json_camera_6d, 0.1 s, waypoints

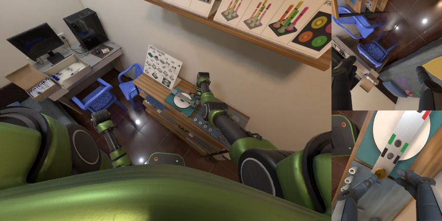R 265 -84 974, 0 40 91, 5 -91 40, 38, tips 0 -28 145, 12 27 146, -12 27 147. L -435 98 805, -35 -4 94, -13 99 0, 126, tips 0 75 145, 12 -74 147, -12 -74 147. Base. Camera 981, 0 -44 -90
{"right": {"position": [0.265, -0.084, 0.974], "rotation": [-0.999, -0.042, 0.022, 0.047, -0.913, 0.404], "gripper": 0.038, "thumb": [0.000, -0.028, 0.145], "index": [0.012, 0.027, 0.146], "middle": [-0.012, 0.027, 0.147]}, "left": {"position": [-0.435, 0.098, 0.805], "rotation": [0.928, 0.117, 0.354, -0.125, 0.992, 0.000], "gripper": 0.126, "thumb": [0.000, 0.075, 0.145], "index": [0.012, -0.074, 0.147], "middle": [-0.012, -0.074, 0.147]}, "base": [0.000, 0.000, 0.000]}

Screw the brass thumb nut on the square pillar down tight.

{"right": {"position": [0.266, -0.082, 0.972], "rotation": [-0.831, 0.503, -0.237, -0.556, -0.761, 0.333], "gripper": 0.038, "thumb": [0.000, -0.028, 0.145], "index": [0.012, 0.027, 0.146], "middle": [-0.012, 0.027, 0.147]}, "left": {"position": [-0.436, 0.098, 0.805], "rotation": [0.929, 0.123, 0.349, -0.132, 0.991, 0.003], "gripper": 0.126, "thumb": [0.000, 0.075, 0.145], "index": [0.012, -0.074, 0.147], "middle": [-0.012, -0.074, 0.147]}, "base": [0.000, 0.000, 0.000]}
